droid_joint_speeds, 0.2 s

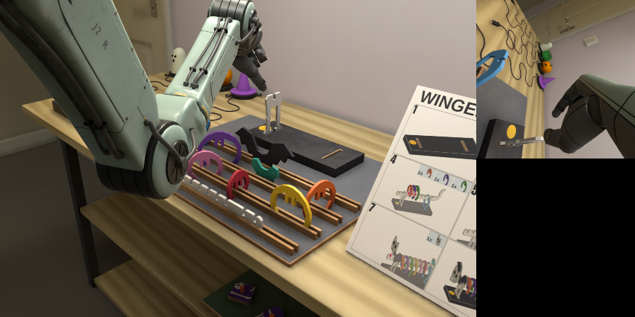R joints -45 21 97 8 -59 -47, 563 509 163, 57 13 -81, 11 97 23, 14, tips 20 33 148, 21 79 150, 8 53 89, -14 49 80. Torso joints 615. Base. Camera 108 -402 464, 36 82 -44, 91 -41 -1

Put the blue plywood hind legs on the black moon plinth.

[-0.44, -0.04, 0.07, -1.13, -0.05, 1.16, 0.88, 0.000, 0.000, 0.000, 0.000, 0.000, 0.000, 0.000, 0.000, 0.000, 0.000, 0.000, 0.000, 0.000, 0.000, 0.000, 0.00]
